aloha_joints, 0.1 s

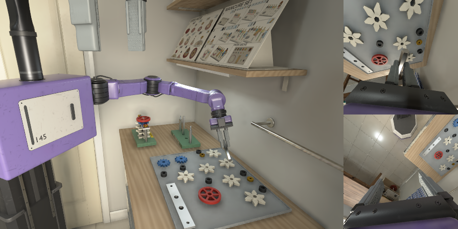R joints 157 -1 16 49 48 -139 66, 509 -166 581, 0 0 -100, 0 100 0, 94. L joints 89 69 84 77 89 73 87, 602 428 174, 33 -33 -89, 92 32 23, 15. Torso joints 835. Base. Camera 702 -416 572, -37 88 -30, 92 39 1
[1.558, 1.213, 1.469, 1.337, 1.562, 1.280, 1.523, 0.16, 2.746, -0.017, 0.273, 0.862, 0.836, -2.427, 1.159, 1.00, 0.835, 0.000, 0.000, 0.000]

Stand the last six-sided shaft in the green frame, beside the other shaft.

[1.605, 1.288, 1.459, 1.316, 1.524, 1.323, 1.242, 0.00, 2.747, -0.017, 0.272, 0.864, 0.835, -2.425, 1.157, 1.00, 0.835, 0.000, 0.000, 0.000]
